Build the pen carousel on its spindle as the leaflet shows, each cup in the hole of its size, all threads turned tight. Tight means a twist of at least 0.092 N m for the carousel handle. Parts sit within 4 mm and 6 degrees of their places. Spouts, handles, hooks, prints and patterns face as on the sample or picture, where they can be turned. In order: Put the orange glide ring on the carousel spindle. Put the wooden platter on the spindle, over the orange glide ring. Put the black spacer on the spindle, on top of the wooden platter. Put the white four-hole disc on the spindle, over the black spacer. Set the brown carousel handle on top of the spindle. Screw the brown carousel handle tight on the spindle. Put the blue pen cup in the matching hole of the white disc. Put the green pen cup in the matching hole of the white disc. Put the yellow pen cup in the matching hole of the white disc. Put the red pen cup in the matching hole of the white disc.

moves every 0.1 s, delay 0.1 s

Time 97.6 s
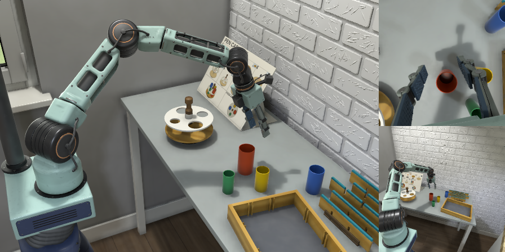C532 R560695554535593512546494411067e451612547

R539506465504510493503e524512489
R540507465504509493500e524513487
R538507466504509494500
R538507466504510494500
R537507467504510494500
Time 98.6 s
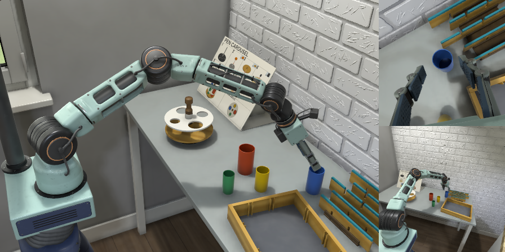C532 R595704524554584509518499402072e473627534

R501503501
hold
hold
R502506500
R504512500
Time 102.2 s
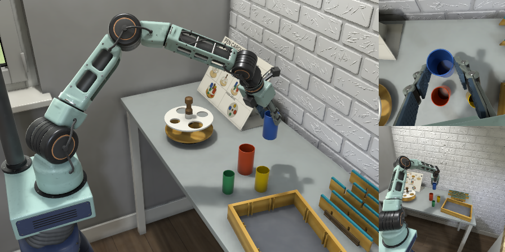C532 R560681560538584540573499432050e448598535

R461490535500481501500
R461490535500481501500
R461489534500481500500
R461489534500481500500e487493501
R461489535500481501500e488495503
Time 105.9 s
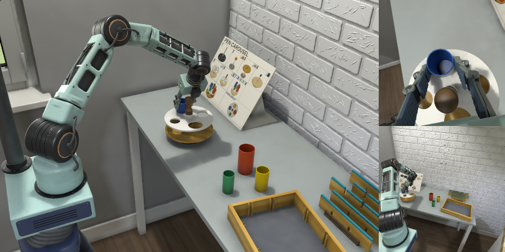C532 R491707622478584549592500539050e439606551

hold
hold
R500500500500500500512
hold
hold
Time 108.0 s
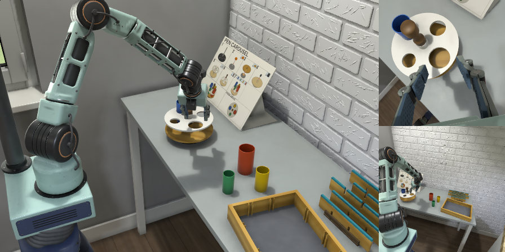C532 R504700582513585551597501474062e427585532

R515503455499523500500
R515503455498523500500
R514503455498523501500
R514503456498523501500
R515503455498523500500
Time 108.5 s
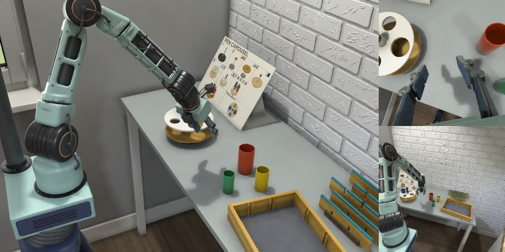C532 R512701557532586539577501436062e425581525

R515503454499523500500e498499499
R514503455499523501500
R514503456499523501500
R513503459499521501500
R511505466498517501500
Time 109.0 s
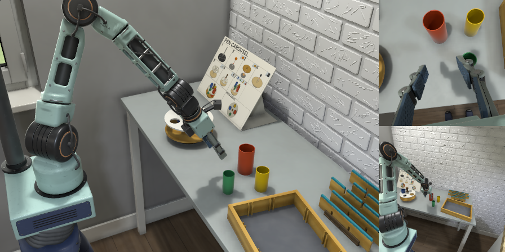C532 R519703532544587522542501409062e425582525

R509507475498513500500
R507511487499507500500
R505514496
R503510500
hold
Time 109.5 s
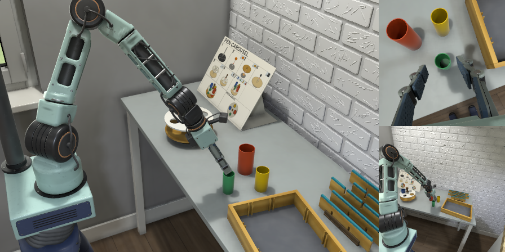C532 R523708523546588513527500404062e430585529

hold
hold
hold
R501506500
R502512500
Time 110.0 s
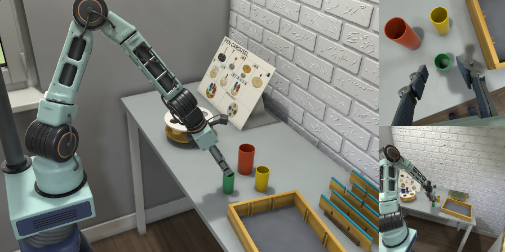C532 R523708523546588513528500404062e431585529

R504519501e513511510
R505521502
R505518502
R504512500500500500485
R501507500
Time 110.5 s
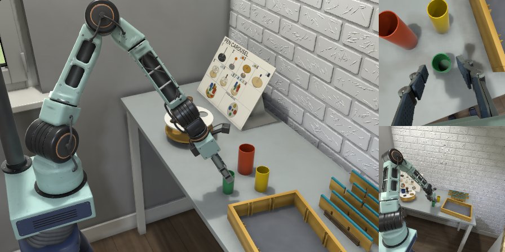C532 R525718524546588513528500404062e438591534

hold
hold
R500500500
R500500500500500500486
hold
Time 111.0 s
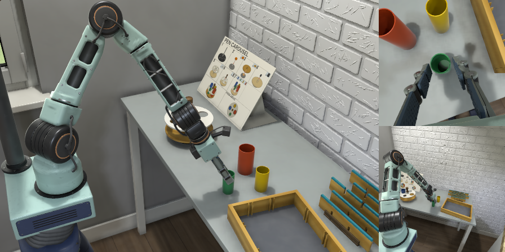C532 R525719524546588513528500404045e438592534

R500500500
hold
hold
R500500500500500500492
hold
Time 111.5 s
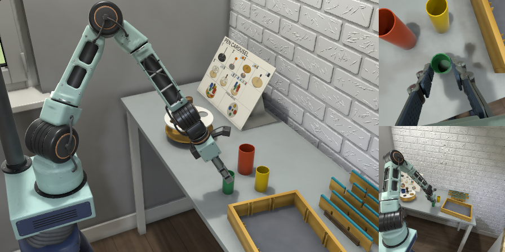C532 R526719524546588513528500404038e438592534

hold
R500492500
R500483501
R497475504500499500500
R494471510500498500500
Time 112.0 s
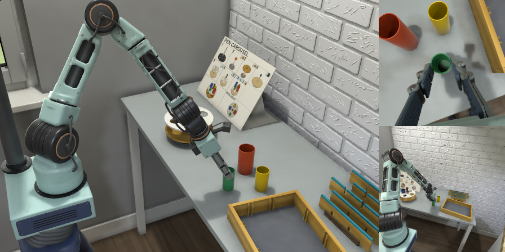C532 R525712525546588513528500404038e434588531

R487475522500495500500
R480482535500491500500
R476487541500490500500e473491499
R474487544500489500500e473493500
R473487545500488500500e475494499
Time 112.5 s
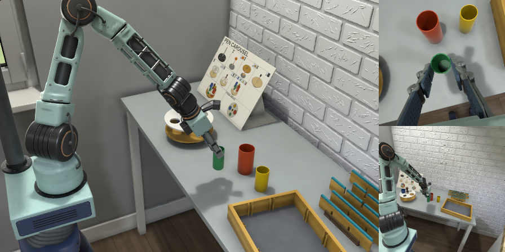C532 R515702542544588520543499410038e419581528

R474487544500489500500
R475487544501489500500
R474487544501489500500
R474487544500488501500
R474487545500488501500
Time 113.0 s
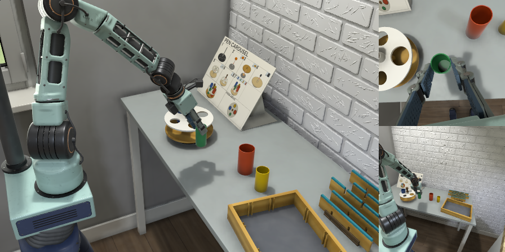C532 R501695566538588529561500420038e407580528

R474488545500489500500
R473487544501489500500
R474487543501489500500
R475487542500489500500
R477489540500490500500e488505508
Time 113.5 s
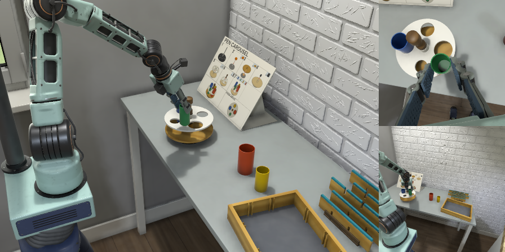C532 R487688591532588536576499435038e399581530

R479493535501491500500e492505508
R485506524501493500500
R492517513
R497520506
R499518501500499501500
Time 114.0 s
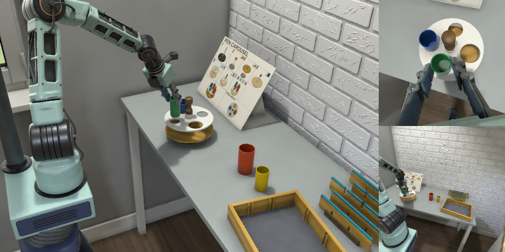C532 R480692602528588539582499443038e398584535

R500510499
hold
hold
R500500500
hold
R500501500
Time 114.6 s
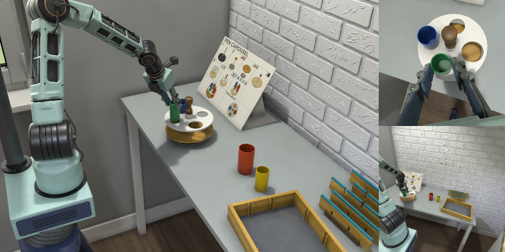C532 R480695602527588539582500443038e400584536

R499502500
R499504500
R500506500
R500510500
R501515500
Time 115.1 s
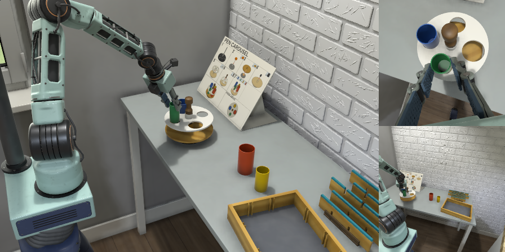C532 R480698602527588539582500443038e401585537

R500520500
R500523500
R500522500
R500515500
R500508499
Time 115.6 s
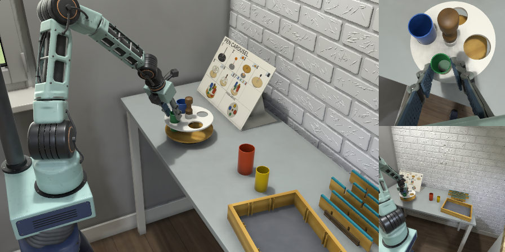C532 R480708602527588539582500443038e406588541

R499503500
hold
hold
R500500500500500500512
hold
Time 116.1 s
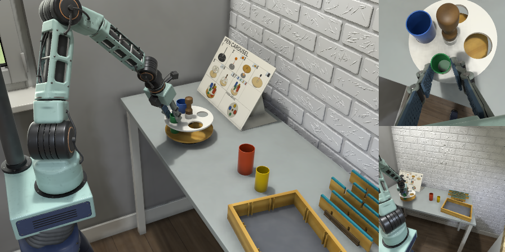C532 R480709602527588539582500443040e406588541

hold
hold
hold
hold
R499492498
R498484495
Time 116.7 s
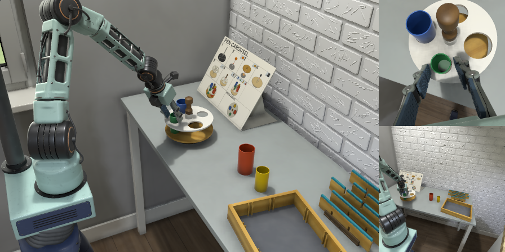C532 R480708602527588539582500443051e406587541

R500479490500501500500
R506479485500503500500
R518487476500506500500
R529496468500509500503
R536501464501510499500
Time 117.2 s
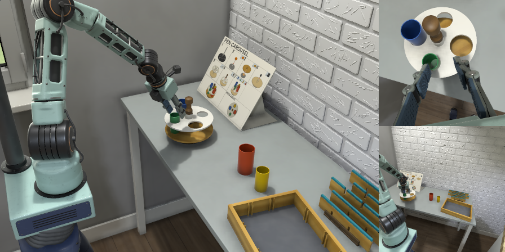C532 R487700591531588537577500437051e405583534

R538503462501511499505
R538502462500511499500e515502501
R538502461500511499503e515504504
R538503461500511499500e517504503
R538502461500511499500
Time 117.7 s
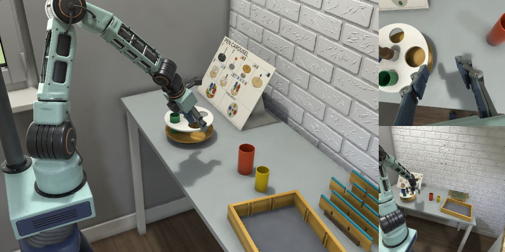C532 R507701570539587531563500422059e415583533

R538502462500511499500
R538502462500511499505
R537502463500511499500
R538502461500511499500
R538502462500511499500
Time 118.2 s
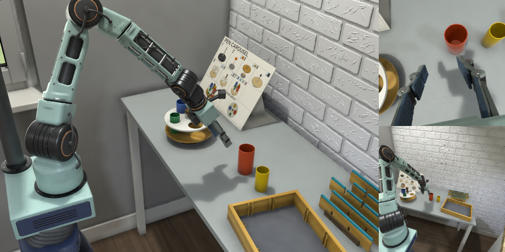C532 R527702549545586523546500411064e427587535

R538502462500511499504
R538501462500511499500e525515506
R536502463501511499500e525516505
R530504471500509499500
R524506477500507499500
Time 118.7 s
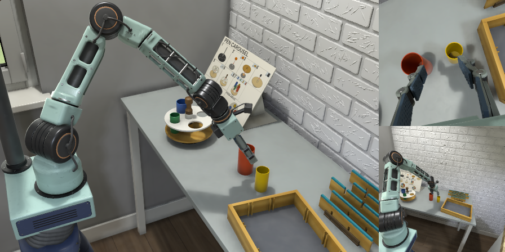C532 R547703529550586514527500404068e441595537

R514510489
R507513497
R503509501
hold
hold
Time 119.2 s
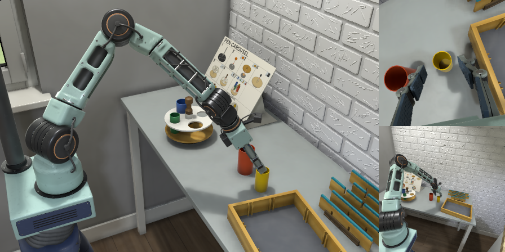C532 R551708526551585513525500403068e446599537

hold
R501506500
R503512500
R506518501
R506521502
R505519501
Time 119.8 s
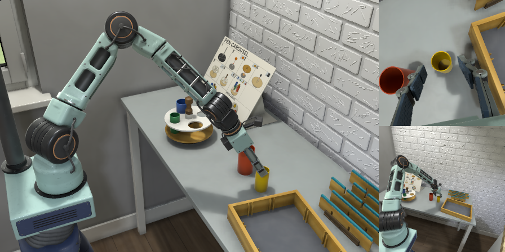C532 R553714527551585513525500403068e450602538

R503513501500500500486
R502506500
R501502501
hold
hold
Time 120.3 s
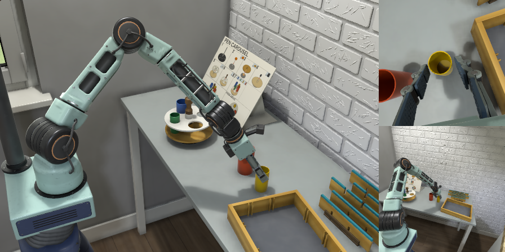C532 R554719527551585512525499403054e453604538

R500500500500500500485
hold
hold
hold
hold
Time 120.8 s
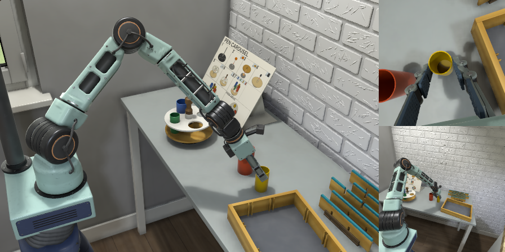C532 R554719527551585512525499403044e453604538

R500500500500500500492
hold
hold
R500492500
R500482500
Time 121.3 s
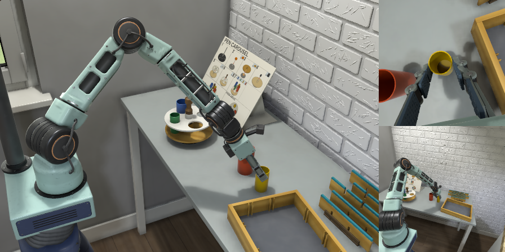C532 R554718527551585512525499403044e452604538

R499467500e484488501
R499456501e480485501
R498450505500498500500e477482498
R495450510500494500500e478482495
R490460521500487500500
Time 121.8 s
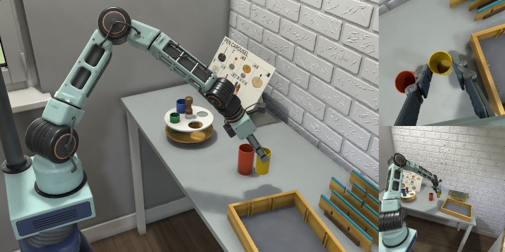C532 R553695529550585515529500404044e441595537

R485472533500480500500
R481485541500476500500
R479494543500474500500
R478498544500473500500
R479499543501474500500
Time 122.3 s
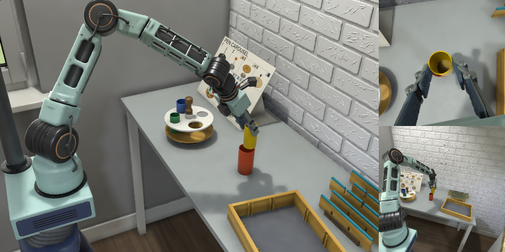C532 R543687550539586534567499425044e436589531

R479499544501473500500e503502500
R479499543500474500500
R478499544500473501500
R478498544500473501500
R479498542501474500500
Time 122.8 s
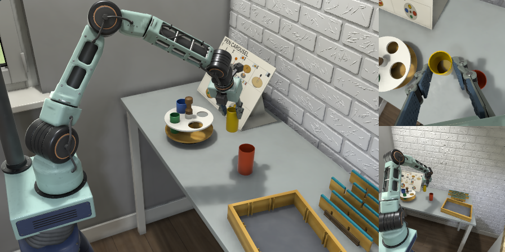C532 R531686574517586548594500467044e439591532

R478499543501474500500
R478499543500474500500
R479499543500474500500
R479499543501474500500e513520516
R478499542501474500500
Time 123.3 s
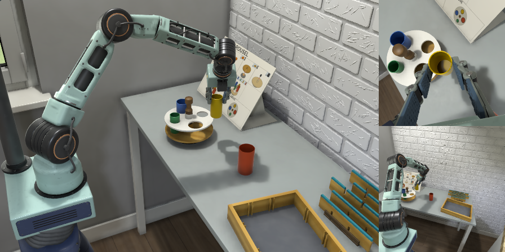C532 R520685598492586550599500516044e445599539

R479499541501475500500
R482501535501479500500
R487510525501485500500
R492520516500490500500
R497522507
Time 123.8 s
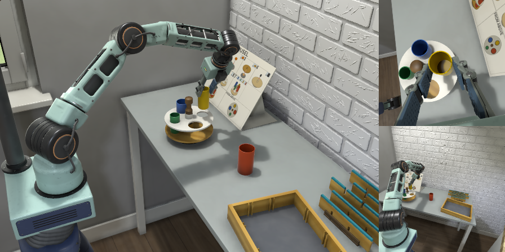C532 R511690615475586544587500550044e452612546

R500519501
R500511499501500500500
hold
R500500500
hold
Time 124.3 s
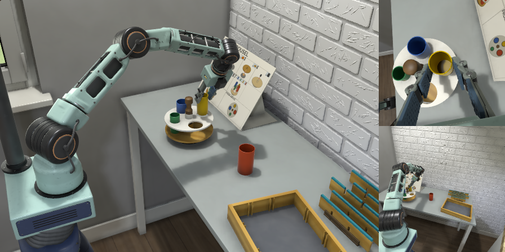C532 R511695615474586545586500550044e453613546

hold
R500502500
R501504501
R501506501
R500508500
R500513500
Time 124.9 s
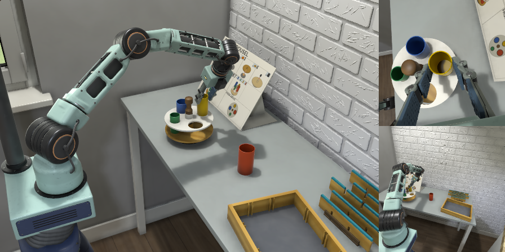C532 R512697615474586544586500550044e453614547

R500519500
R500523500
R500522500
R499516500
R500510500
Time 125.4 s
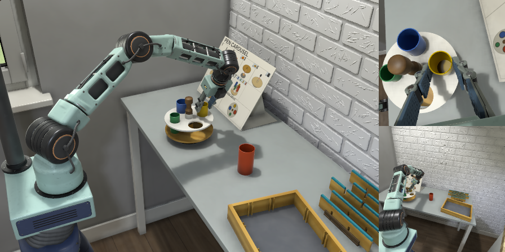C532 R511708615474586544586500551044e455618548

R500505500
hold
hold
R500501500500500500512
hold
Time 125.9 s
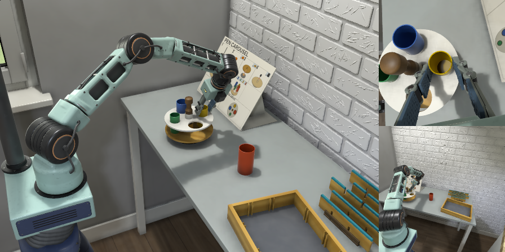C532 R511709615474586545586500550045e455619548

hold
hold
R500499500
hold
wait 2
R502492498e497498501
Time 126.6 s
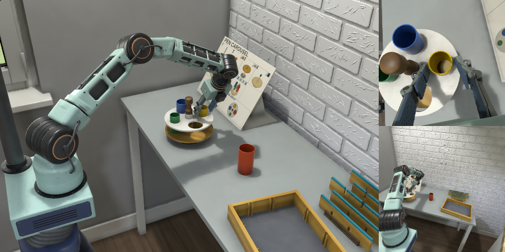C532 R511709615474586545586500550056e455619548

R503484495500501500500
R506478488500505500500
R510478480500510500504
R514485471500519500500
R516495465499526500506
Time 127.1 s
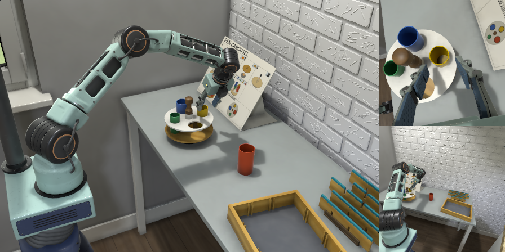C532 R516700607482586549593499535060e451609544

R517499461499530500500
R518499459500532500503e480475489
R519500457499533500500
R519500457499534500503
R519500459499533500500
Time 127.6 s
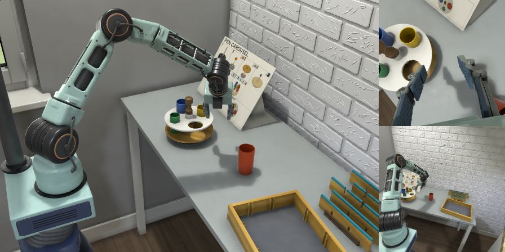C532 R525699584513586550597499475070e441596538

R519500458499532500504
R519500459499532500500
R519500458499532500504
R518500459499531501500e488500508
R518500460499531501500e490504513
